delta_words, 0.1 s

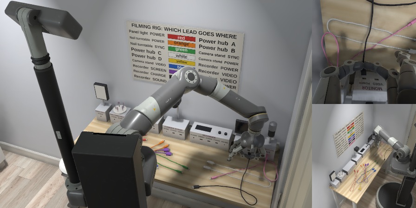R 403 1245 1202, -3 100 2, -95 -4 30, 0, tips 0 -12 158, 30 94 176, 0 8 161, -30 94 177. Base. Camera 1312, -3 59 81, 100 6 0

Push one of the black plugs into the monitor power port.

R down 11 away 12 cw 1 open 1t500508495m500485491 B500500500
